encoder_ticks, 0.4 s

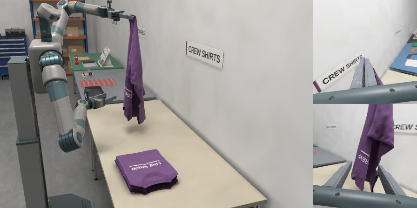R joints 8 41 -66 143 -47 -41 -115, 414 -11 1149, 77 64 0, 64 -77 0, 78. L joints 162 49 -142 117 -146 -4 91, 620 138 1650, 66 -74 -13, -75 -66 -8, 3. Torso joints 912. Base. Camera 111 -1885 1750, 30 89 -33, 95 -32 1
2134,2512,1294,3673,1508,1587,740,78,3887,2600,428,3375,391,2006,3085,3,912,0,0,2048

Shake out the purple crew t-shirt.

2135,2512,1294,3673,1508,1587,740,78,3841,2575,520,3353,507,2193,3071,5,912,0,0,2048
